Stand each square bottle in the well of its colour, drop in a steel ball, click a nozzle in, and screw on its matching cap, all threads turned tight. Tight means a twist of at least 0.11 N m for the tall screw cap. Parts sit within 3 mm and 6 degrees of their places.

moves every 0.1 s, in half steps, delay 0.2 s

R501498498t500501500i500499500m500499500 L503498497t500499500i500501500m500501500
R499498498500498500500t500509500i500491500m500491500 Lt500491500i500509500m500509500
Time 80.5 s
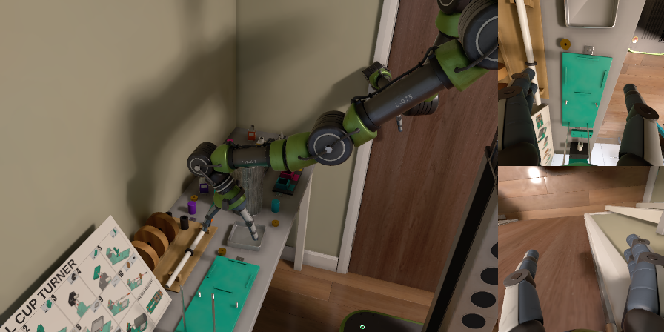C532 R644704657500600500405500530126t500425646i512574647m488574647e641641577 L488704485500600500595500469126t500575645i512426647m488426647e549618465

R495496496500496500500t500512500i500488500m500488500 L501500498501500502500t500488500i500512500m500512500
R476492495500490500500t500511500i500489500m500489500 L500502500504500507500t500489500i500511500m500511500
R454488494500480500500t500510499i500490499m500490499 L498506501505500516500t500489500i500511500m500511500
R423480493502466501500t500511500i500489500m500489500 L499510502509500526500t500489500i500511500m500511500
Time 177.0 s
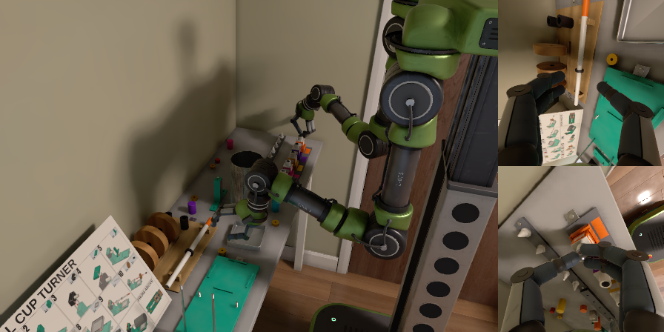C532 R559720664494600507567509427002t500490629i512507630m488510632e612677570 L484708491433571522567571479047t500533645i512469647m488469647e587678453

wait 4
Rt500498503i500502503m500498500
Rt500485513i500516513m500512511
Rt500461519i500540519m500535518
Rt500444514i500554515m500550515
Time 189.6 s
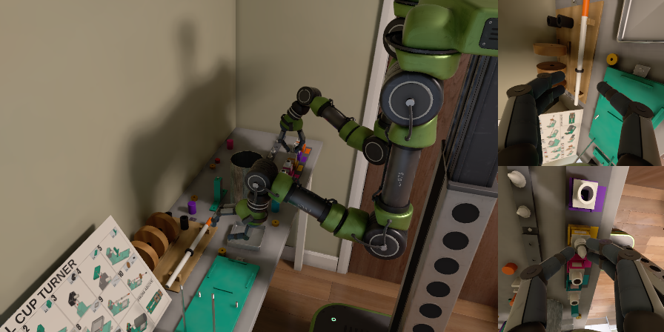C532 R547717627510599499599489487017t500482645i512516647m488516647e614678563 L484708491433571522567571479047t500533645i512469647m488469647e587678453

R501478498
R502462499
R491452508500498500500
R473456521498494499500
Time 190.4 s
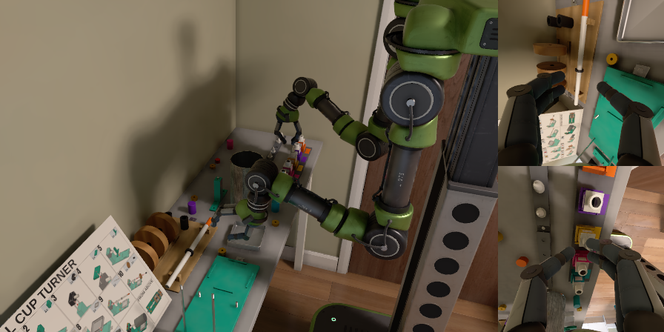C532 R539710633511599498599489493017t500483645i512516647m488516647e607677571 L484708491433571522567571479047t500533645i512469647m488469647e587678453

R426584557501482502500
R448588541501488502500
R470580522501492502500
R486566510
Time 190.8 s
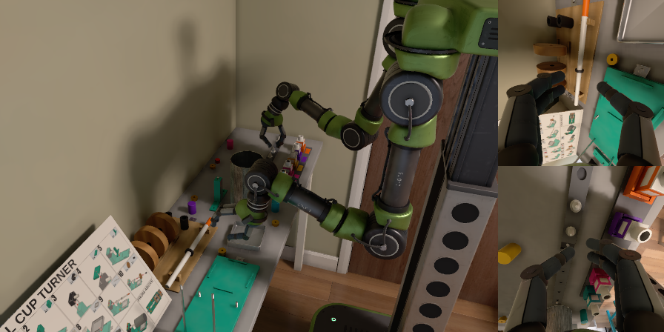C532 R527721642511599499599489502017t500483645i512516647m488516647e598674580 L483708491433571522567571479047t500533645i512469647m488469647e587678453

R495546503
R500528500502500501500
R502514499
hold
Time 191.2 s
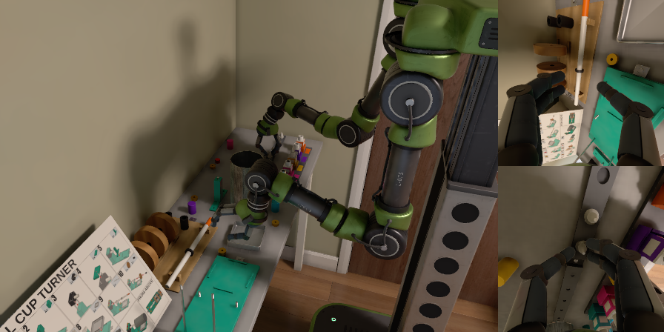C532 R524732645511599500599489505017t500483645i512516647m488516647e595673583 L484708491433571522567571479047t500533645i512469647m488469647e587678453

hold
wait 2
R501498498
hold
hold
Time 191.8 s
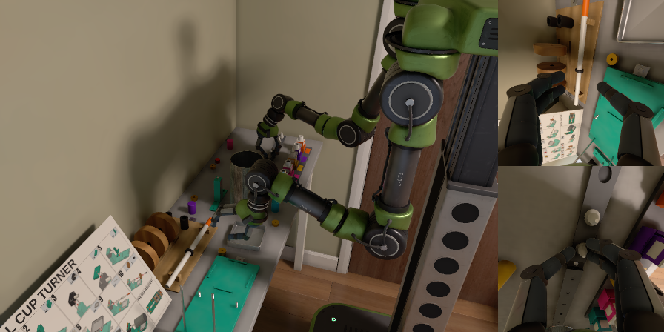C532 R524733645511599500599489505017t500483645i512516647m488516647e596673582 L484708491433571522567571479047t500533645i512469647m488469647e587678453

R501496498
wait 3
Rt500504500i500496500m500495500
R502498499499502502500t500505500i500495500
Rt500505500i500495500m500495500
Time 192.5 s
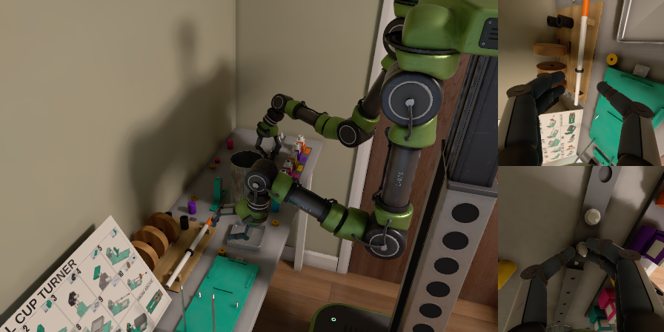C532 R524733645511599500599489505015t500483645i512515647m488515647e595673582 L484708491433571522567571479047t500533645i512469647m488469647e587678453

Rt500505500i500495500m500494500
R501498498502500501500t500505500i500495500m500494500
Rt500499500i500499500m500497500
Rt500503498i500497498m500497498
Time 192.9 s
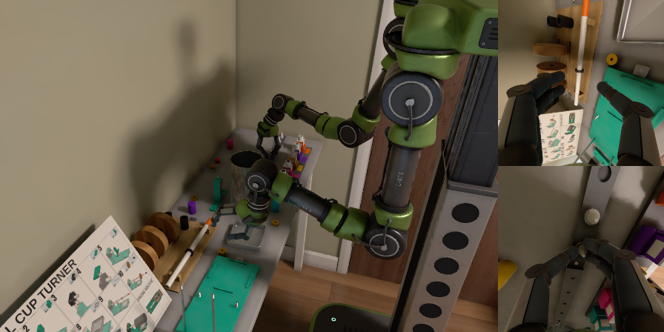C532 R524733645510599500599490504006t500488646i512511647m488511647e596673582 L484708491433571522567571479047t500533645i512469647m488469647e587678453

R502500499
hold
hold
R501494498
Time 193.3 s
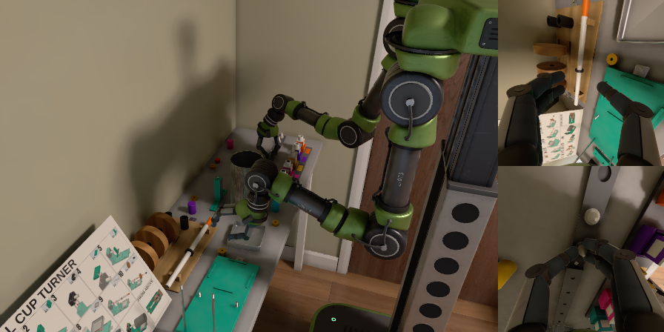C532 R524733644510599501599490504005t500488645i512511647m488510647e596673582 L484708491433571522567571479047t500533645i512469647m488469647e587678453

R501486496
R504466487500494500500
R507448471500486500500
R513436437500470500500
